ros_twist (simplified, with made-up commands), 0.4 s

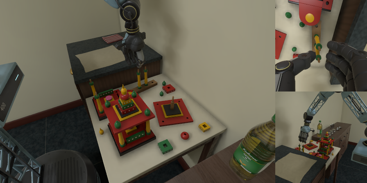R 737 124 969, 8 17 -98, -19 97 16, 24, tips 0 -25 176, 30 22 178, 0 22 178, -30 22 178. Base. Camera 504 -579 1364, 24 74 -63, 93 -36 -7

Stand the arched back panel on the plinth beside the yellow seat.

twist: {linear: {x: 0.020, y: 0.008, z: -0.011}, angular: {x: 0.02, y: -0.07, z: 0.02}}
gripper: {position: 0.024}
thumb: {thumb_x: 0.000, thumb_y: 0.000, thumb_z: 0.000}
index: {index_x: 0.000, index_y: 0.000, index_z: 0.000}
middle: {middle_x: 0.000, middle_y: 0.000, middle_z: 0.000}
ring: {ring_x: 0.000, ring_y: 0.000, ring_z: 0.000}
cmd_vel: {linear: {x: 0.000, y: 0.000}, angular: {z: 0.000}}
